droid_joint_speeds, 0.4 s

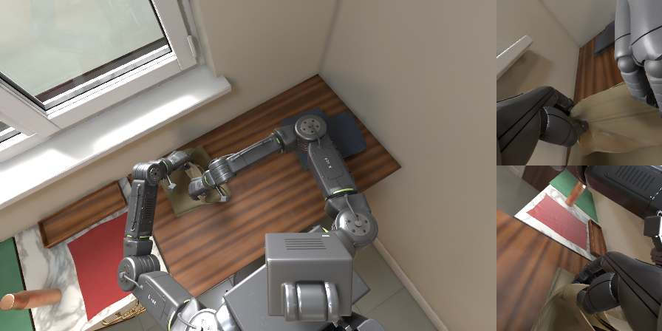R joints 82 25 -92 108 67 -50 22, 453 69 150, 2 4 -100, 40 92 4, 0, tips 12 42 100, 19 52 106, 4 53 106, -11 46 102, -23 46 92. L joints 59 28 -53 82 80 -67 -31, 586 56 149, 4 -10 -99, -35 93 -10, 0, tips 17 -42 100, 17 -55 106, 4 -46 103, -10 -45 102, -23 -46 92. Torso joints 707. Base. Camera 124 29 1068, 34 -17 -93, -56 -83 -5

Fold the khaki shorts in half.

[0.00, 0.01, 0.00, 0.00, 0.00, 0.00, -0.01, 1.00, 0.000, 0.000, 0.000, 0.000, 0.000, 0.000, 0.000, 0.000, 0.000, 0.000, 0.000, 0.000, 0.000, 0.000, 0.000, 0.00, -0.01, 0.00, 0.00, 0.00, 0.00, 0.00, 1.00, 0.000, 0.000, 0.000, 0.000, 0.000, 0.000, 0.000, 0.000, 0.000, 0.000, 0.000, 0.000, 0.000, 0.000, 0.000, 0.000, 0.000, 0.000, 0.000]
